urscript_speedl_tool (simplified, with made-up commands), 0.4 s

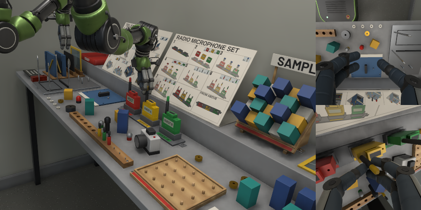R -22 363 1097, 19 92 -35, 44 -40 -81, 0, tips 0 -10 145, 12 13 147, -12 2 144. L -405 229 1259, 0 100 -1, -52 1 86, 31, tips 0 25 145, 12 -23 147, -12 -24 146. Base. Camera 501, 3 36 93, 100 -8 0

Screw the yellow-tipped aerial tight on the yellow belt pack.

right: speedl(in_tool([-0.001, 0.004, 0.003, 0.00, 0.28, -0.65]), a=5)
right: rq_move(237)
right: set_thumb([0.000, -0.023, 0.001])
right: set_index([0.000, 0.026, 0.005])
right: set_middle([0.000, 0.015, 0.002])
left: speedl(in_tool([0.000, 0.000, 0.000, 0.00, 0.00, 0.00]), a=5)
left: rq_move(192)
left: set_thumb([0.000, 0.000, 0.000])
left: set_index([0.000, 0.000, 0.000])
left: set_middle([0.000, 0.000, 0.000])
set_base([0.000, 0.000, 0.000])
